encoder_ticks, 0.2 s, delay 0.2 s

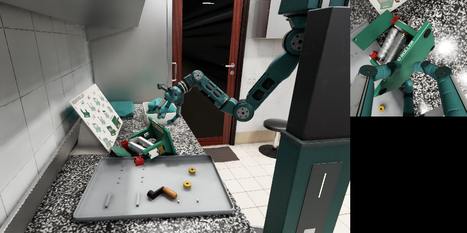R joints -60 24 104 41 -77 129, 260 506 1009, 6 44 -90, 45 -81 -37, 33, tips 0 -24 152, 16 9 153, -28 16 152. Torso joints 722. Base. Camera -714 606 1358, 93 -15 -33, -16 -99 1
1361,2319,3228,2511,1173,3511,33,0,-24,152,16,9,153,-28,16,152,722,0,0,2048

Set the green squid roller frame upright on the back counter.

1300,2482,3034,2405,1083,3682,33,0,-24,152,16,9,152,-28,16,152,722,0,0,2048
